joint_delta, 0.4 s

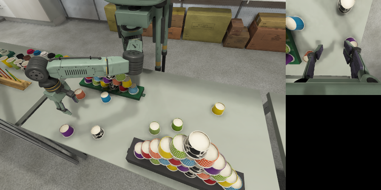R joints -29 105 79 82 -104 -103 34, 766 -134 964, -1 0 -100, 100 0 -1, 62. Torso joints 608. Base. Camera 994 374 1517, -57 -26 -78, -33 94 -7

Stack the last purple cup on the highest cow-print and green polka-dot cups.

R598462564321560543600500
